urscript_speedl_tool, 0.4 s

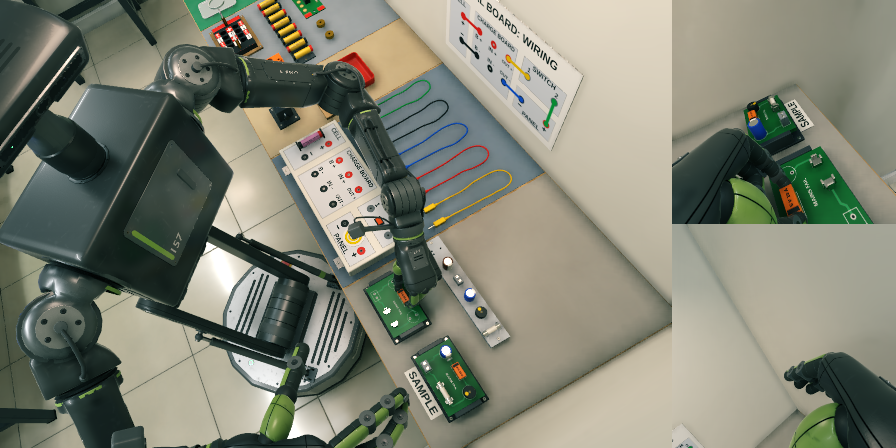R -84 471 44, 46 39 80, 89 -13 -44, 96, tips 15 -12 123, 21 106 124, 4 106 125, -13 107 122, -28 104 102. L -37 899 241, -24 95 -21, -44 9 89, 13, tips 17 -26 124, 15 -63 126, 6 -45 63, -10 -43 56, -22 -42 51. Camera 1749, -18 89 41, 98 20 0

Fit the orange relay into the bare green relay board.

speedl(in_tool([0.001, -0.002, 0.000, 0.00, 0.00, 0.00]), a=5) # right
rq_move(0) # right
set_thumb([0.000, 0.000, 0.000]) # right
set_index([0.000, 0.000, 0.000]) # right
set_middle([0.000, 0.000, 0.000]) # right
set_ring([0.000, 0.000, 0.000]) # right
set_little([0.000, 0.000, 0.000]) # right
speedl(in_tool([-0.005, 0.007, 0.020, 0.00, 0.00, 0.00]), a=5) # left
rq_move(254) # left
set_thumb([0.005, -0.042, -0.033]) # left
set_index([0.012, 0.040, -0.040]) # left
set_middle([0.000, 0.000, -0.003]) # left
set_ring([-0.002, 0.000, -0.003]) # left
set_little([0.000, 0.000, 0.000]) # left
